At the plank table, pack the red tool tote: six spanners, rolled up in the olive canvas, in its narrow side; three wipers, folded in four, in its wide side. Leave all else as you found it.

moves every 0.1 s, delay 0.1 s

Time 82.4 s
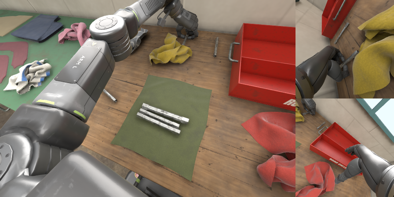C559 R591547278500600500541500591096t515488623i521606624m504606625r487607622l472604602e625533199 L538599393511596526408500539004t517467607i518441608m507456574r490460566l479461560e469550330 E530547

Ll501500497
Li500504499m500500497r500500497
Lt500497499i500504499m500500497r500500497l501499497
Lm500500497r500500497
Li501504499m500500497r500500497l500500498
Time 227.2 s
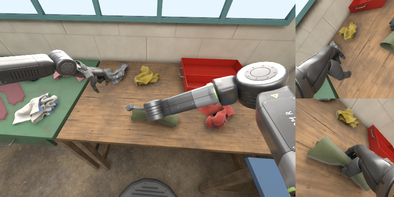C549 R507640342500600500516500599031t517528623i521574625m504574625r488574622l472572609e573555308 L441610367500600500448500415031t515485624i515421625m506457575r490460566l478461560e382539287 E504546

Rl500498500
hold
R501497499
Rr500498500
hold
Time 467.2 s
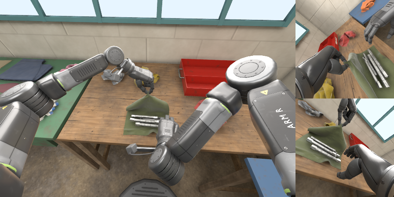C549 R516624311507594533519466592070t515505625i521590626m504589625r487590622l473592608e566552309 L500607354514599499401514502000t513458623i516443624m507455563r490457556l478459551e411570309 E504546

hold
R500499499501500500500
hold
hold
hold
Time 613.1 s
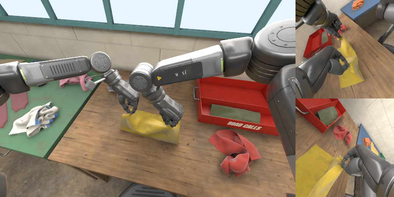C549 R521607311496599483597500477000t516540622i517554623m506545563r490543556l478542551e566532306 L481608326496598483403500523000t516458622i516444624m507455563r490457556l478458551e396551303 E504546

R498507482 L497504484e492499494
R498510482 L497506485e494501495
R499511484 L498508487
R499512489 L499510490
R501514498 L501512498
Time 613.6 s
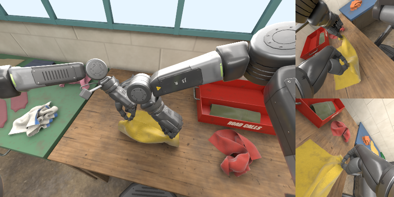C549 R520611303496598483597500477000t516540622i517554623m506545563r490543556l478542551e566533307 L479611319496598483403500523000t516458622i516444624m507455563r490457556l478458551e392550300 E504546

R503515506 L503513506
R504515511 L504514511
R504514513 L504514512
R504512510 L503511510
R503508507 L502508506
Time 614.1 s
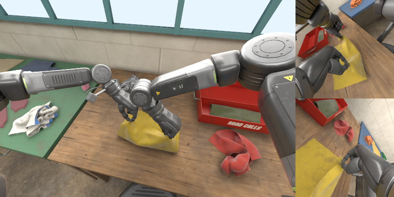C549 R521619307496598483597500477000t516540622i517554623m506545563r490543556l478542551e565538308 L480618323496598483403500523000t516458622i516444624m507455563r490457556l478458551e394554301 E504546

R501503503 L502504502
hold
hold
hold
hold
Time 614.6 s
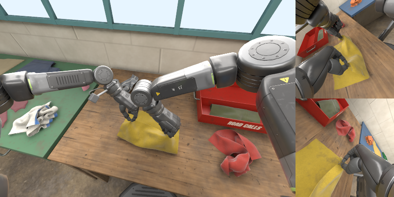C549 R521620308496598483597500477000t516540622i517554623m506545563r490543556l478542551e565540308 L481620325496598483403500523000t516458622i516444624m507455563r490457556l478458551e396556302 E504546

hold
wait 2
R502501503501500500500 L502500502501500500500
R504503507 L503503506
R505506512502500500500 L506506511502500500500
R506508515502500499500 L507509514503500500500e510502507
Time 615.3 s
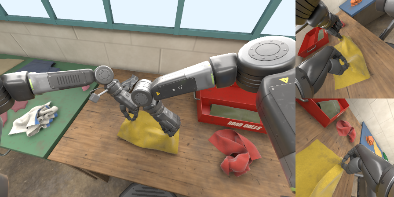C549 R522621310496599484597500477000t516540622i517554623m506545563r490543556l478542551e565540308 L481621326496599484403500523000t516458622i516444624m507455563r490457556l478458551e397556303 E504546

R506509517503500499500 L508509514503500499500
R506509517 L507509514503500499500
R506508517503500500500 L507509514
R506508516503500500500 L507509514503500500500
R505509515503500499500 L507509513503500499500
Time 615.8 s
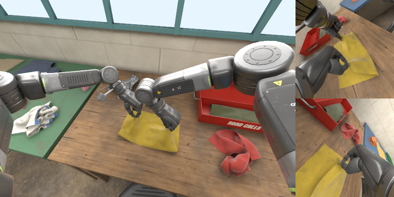C549 R524626319497599488597500477000t516540622i517554623m506545563r490543556l478542551e565543309 L484626334497599488403500523000t516458622i516444624m507455563r490457556l478458551e402559306 E504546

R505509514503500499500e494503501 L505508513503500499500
R504509514503500500500 L504508512503500500500
R504508513503500500500 L503509510503500500500
R504509512503500500500 L503509510503500500500
R504508512503500499500 L503508510503500499500
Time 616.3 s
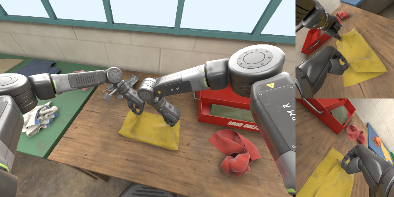C549 R527631327498600492597500477000t516540622i517554623m506545563r490543556l478542551e563545309 L487631341498600492403500523000t516458622i516444624m507455563r490457556l478458551e406562308 E504546

R504508512 L504508510
R503508512502500500500 L503508510502500499500e509503504
R503508510503499500500 L503508509503500500500e507501503
R503508508503500499500 L503507508503499500500
R502507506503500499500 L502507505502500500500
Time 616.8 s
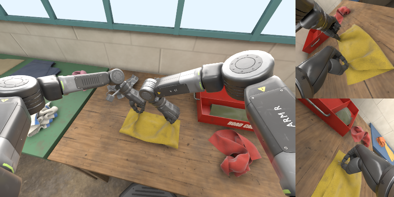C549 R528636334499600496597500477000t516540622i517554623m506545563r490543556l478542551e561549309 L488636347499600497403500523000t516458622i516444624m507455563r490457556l478458551e410564310 E504546

R502506505 L502506505502500499500
R502504504502500500500 L502505504502500500500
R501503502 L502503502502500500500
R501501501 L501501501
hold
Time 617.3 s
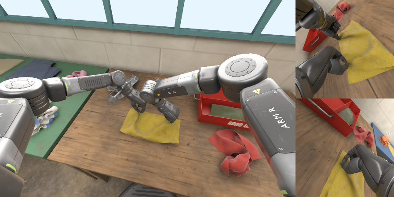C549 R529639337500600500597500477000t516540622i517554623m506545563r490543556l478542551e560551309 L489639350500600500403500523000t516458622i516444624m507455563r490457556l478458551e412567310 E504546

R501499499
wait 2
R502500499t502521491i503480491 L499499499t502481492i504521491
R503500498t502520492i503481492r499500500 L498499499t502483492i504520491
R504500498t501514495i502487495m500500502r499499502l501499501 L497499500t501488495i503515494m500500502r500501502l500501501
R504499498t500503499i500499499m500499507r500499503l501497503e505504500 L498499500t500500499i501504499m500500504r500501503l501501502
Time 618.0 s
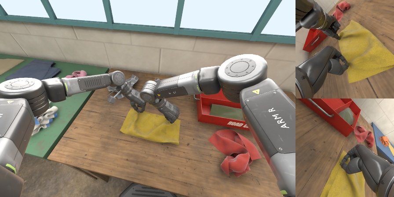C549 R529640337500600500597500477000t516539623i517553624m506545563r490543556l478542551e560551309 L488640350500600500403500523000t516458622i516444624m507455563r490457556l478458551e411567310 E504546

R504499498t499493501i498508501r500498508l501498507e505505500 L498499500t499510502i499494501m499501510r500502508l501502507
R504499498m500499508r500499505 L498499500m499501508r500501505l500502505
R504499499t499488501i498511501l500500504 L497499500t499513502i498489501l500501503
R504499499t500495501i499505501r500500502l500500502 L497499499t500505501i499496500m500500502r500500502l500500502
R504499498t500493500i499507500m500500502 L497498499t500506500i499494500m500500502
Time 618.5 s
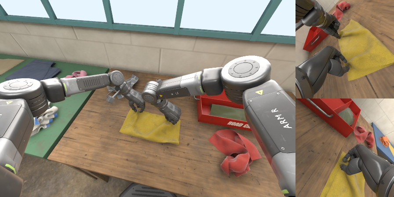C549 R531640337500600500597500477005t515532624i515562625m507543573r490541563l479539558e563552309 L487640350500600500403500523006t515468624i515438625m506456573r490459563l478461557e410567310 E504546

R504498498t500497500i500503500r500500502 L498498500t500501500i500498500m500500501r500500502
R504497498t500494500i500506500r500500502 L498497500t500506500i500494500r500500502l501500501
R504495499t500498500i500502500 L498496500t500502500i500498500
R503491499t500495500i500504500 L498491500t500505500i500495500r500501501
R502487499i500503500 L498486499
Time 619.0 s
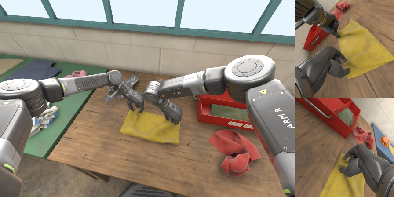C549 R533639336500600500597500477017t515524624i515569625m507543574r490541566l479539559e564551309 L485639351500600500403500523016t515475624i515431625m506456574r490459566l479461559e409567309 E504546

R502481498 L499480499
R501477499 L500477499
R501475499 L501475499e498486501
R501477499 L501477499e499486501
R501486499 L501485499
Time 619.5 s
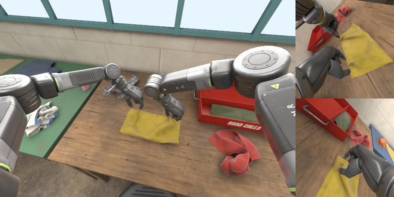C549 R533630336500600500597500477022t514521624i515572625m507543574r490541566l479539559e567545309 L484630351500600500403500523021t515478624i515428625m506456574r490460566l479461559e407562309 E504546

hold
hold
R500499499
hold
hold
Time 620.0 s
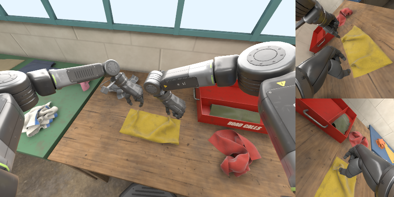C549 R533627336500600500597500477022t514521624i515572625m507543574r490541566l479539559e567543308 L484626351500600500403500523021t515478624i515428625m506456574r490460566l479461559e407560309 E504546

R499499498 L499498500499498500500
R497500498t501499500i500501500 L497496501498497500500
R493501497 L493495504497494500500
R489502496500501500500t500498500i500502500 L490493505497492499500
R486503496 L487491507495489499500
R484503495t500497500i500503500 L485490508494488499500
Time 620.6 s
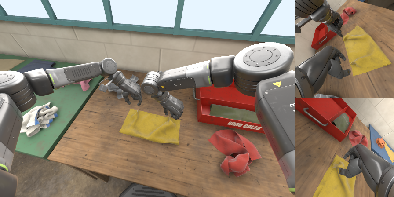C549 R530627335500600500597500476023t515520624i515573625m507543574r490541566l479539559e565544309 L482625353501600496401501515021t515478624i515428625m506456574r490460566l479461559e405560308 E504546

R484503495500501500500i500502500 L484490509494487499500
R484504495t500497500i500502500 L485490509495487499500
R484504494 L485490509494487499500
R484504494501501501500t500498500i500502500 L485490508494487499500
R484503495i500502500e488511501 L484490508494487500500e494493497
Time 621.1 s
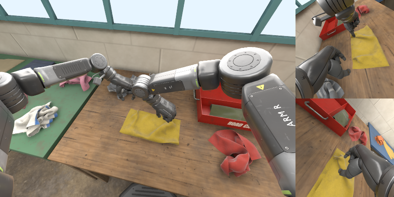C549 R522630333501600499597499475028t515517624i515576625m507543574r490541566l479539559e558547309 L474620357505599486400504492021t515478624i515428625m506456574r490460566l479461559e401559306 E504546

R484503495500501500500t500498500i500503500e489517501 L484490509494487500500
R484504494e491520500 L485490509494487499500
R484504495500501500500t500497500i500502500e492520499 L485490508494488499500
R484503495i500502500e490520499 L484490508494487499500
R484503495500501500500t500498500i500502500e489519498 L485491508494487499500
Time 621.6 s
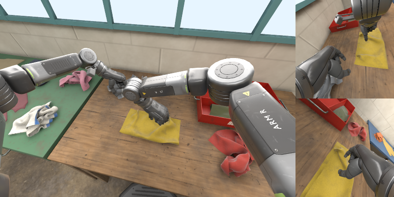C549 R513632331500600500596500474032t515514624i515580625m507543574r490541566l479539559e553555310 L465615362511597477405503469021t515478624i515428625m506456574r490460566l479461559e397556303 E504546

R486503495t500498500e490516498 L486491507495489500500
R489503495i500501500e491513498 L488492506496491500500
R492502496e494511498 L492494504497493500500
R495500498501501500500e496508498 L496495502498495500500
R498500498 L499497500
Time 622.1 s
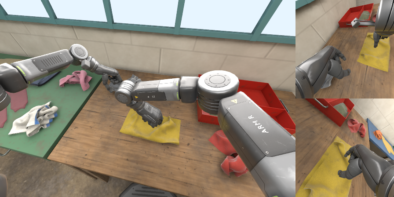C549 R506633329501600499596499473036t515512624i515582625m507543574r490541566l479539559e548562309 L459611366517594471413500451021t515478624i515428625m506456574r490460566l479461559e395554302 E504546

hold
L501499499500500500500
L501499499
hold
R501502499
R501508499e499510498
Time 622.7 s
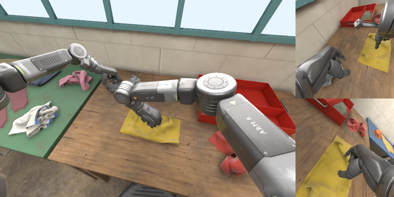C549 R505634329501600500596499472036t515511624i515582625m507543574r490541566l479539559e548564309 L458611366517594470414500450021t515478624i515428625m506456574r490460566l479461559e395554302 E504546

R501512499e499515497
R501514499e499516497
R501512499e498514497
R500509499e499512497
R500505499t500501500i500499500e499508498
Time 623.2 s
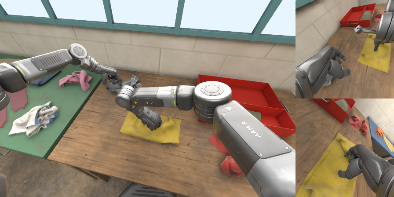C549 R505640329501600500596499472036t515511624i515582625m507543574r490541566l479539559e547570307 L458611366517594470414500450021t515478624i515428625m506456574r490460566l479461559e395554302 E504546

R501504499
R501502499
Rt501501500
Rt501503500i500497500
Rt501507500i501494500m500500499
Rt502518498i502483498m500500497r500500497l500500498
Rt502528495i503473494l501500497
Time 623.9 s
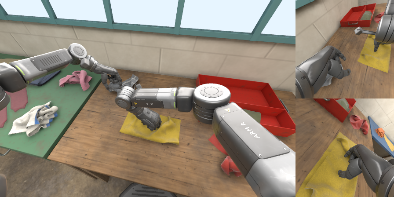C549 R505641329500600500596500472034t515513624i515580625m507543574r490541566l479539559e547572307 L458611366517594470414500450021t515478624i515428625m506456574r490460566l479461559e395554302 E504546

Rt502529493i502474493m500500497r500500497
Rt501516496i501487496m500500497r500500497l501501497
Rt500502500i500499501m500500497r500500497
Rt500498502i500502502l500500498
Rt499495503i499505503m499500500r500500501l501500500
